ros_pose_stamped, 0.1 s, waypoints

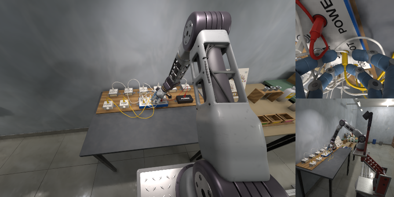R 829 65 79, 19 46 -87, -92 39 0, 22, tips 18 -19 131, 18 19 130, -18 9 146, -18 -9 146. Base. Head -6 45. Camera 231 182 692, 71 -7 -70, -10 -100 0
pose: {position: {x: 0.8294, y: 0.0654, z: 0.0789}, orientation: {x: -0.535, y: 0.804, z: 0.142, w: 0.215}}
gripper: {position: 0.0224}
thumb: {thumb_x: 0.0184, thumb_y: -0.0192, thumb_z: 0.1307}
index: {index_x: 0.0184, index_y: 0.0192, index_z: 0.1304}
middle: {middle_x: -0.0184, middle_y: 0.0088, middle_z: 0.1456}
ring: {ring_x: -0.0184, ring_y: -0.0088, ring_z: 0.1456}
base: {forward: 0.0000, left: 0.0000, turn_left: 0.000}
head: {pan: -0.100, tilt: 0.780}

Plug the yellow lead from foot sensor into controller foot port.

pose: {position: {x: 0.8295, y: 0.0654, z: 0.0888}, orientation: {x: -0.535, y: 0.804, z: 0.143, w: 0.216}}
gripper: {position: 0.0217}
thumb: {thumb_x: 0.0184, thumb_y: -0.0193, thumb_z: 0.1308}
index: {index_x: 0.0184, index_y: 0.0196, index_z: 0.1305}
middle: {middle_x: -0.0184, middle_y: -0.0055, middle_z: 0.1387}
ring: {ring_x: -0.0184, ring_y: 0.0045, ring_z: 0.1387}
base: {forward: 0.0000, left: -0.0003, turn_left: 0.000}
head: {pan: -0.115, tilt: 0.777}
